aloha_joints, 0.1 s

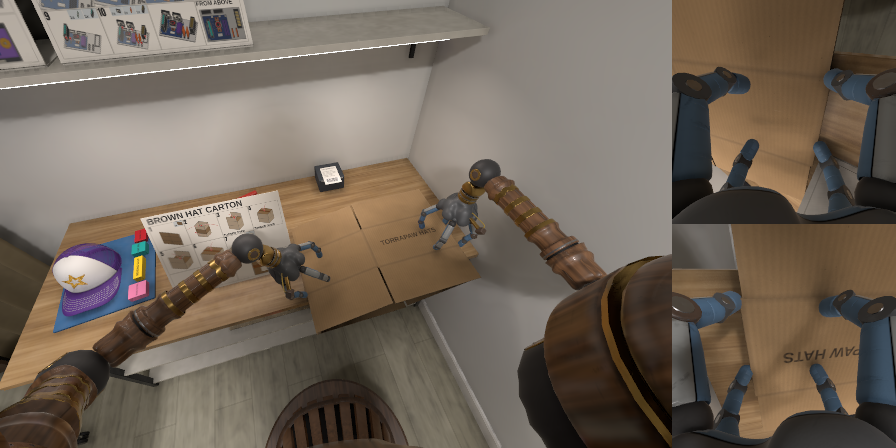R joints 78 56 -86 92 65 -93 -40, 607 -507 91, -2 16 -99, 62 78 12, 128, tips 0 -78 179, 69 0 179, 0 70 179, -77 -4 178. L joints 58 44 -105 109 60 -63 14, 554 -10 48, 7 -57 -82, -77 49 -40, 124, tips 0 76 178, 68 0 179, 0 -68 179, -75 2 178. Torso joints 416. Base. Camera 110 -16 874, 61 -11 -78, -18 -98 0
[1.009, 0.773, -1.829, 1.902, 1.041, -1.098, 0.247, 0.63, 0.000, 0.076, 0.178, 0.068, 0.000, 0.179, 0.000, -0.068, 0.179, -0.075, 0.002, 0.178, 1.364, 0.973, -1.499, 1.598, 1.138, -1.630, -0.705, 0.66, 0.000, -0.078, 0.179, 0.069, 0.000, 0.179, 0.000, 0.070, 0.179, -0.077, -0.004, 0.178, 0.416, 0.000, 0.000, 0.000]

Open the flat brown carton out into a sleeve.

[1.116, 0.725, -1.872, 1.870, 1.174, -0.971, 0.056, 0.65, 0.000, 0.075, 0.178, 0.071, 0.000, 0.179, 0.000, -0.071, 0.179, -0.073, 0.000, 0.179, 1.359, 0.997, -1.468, 1.635, 1.166, -1.673, -0.677, 0.57, 0.000, -0.072, 0.179, 0.068, 0.000, 0.179, 0.000, 0.067, 0.179, -0.070, 0.001, 0.178, 0.416, 0.000, 0.000, 0.000]
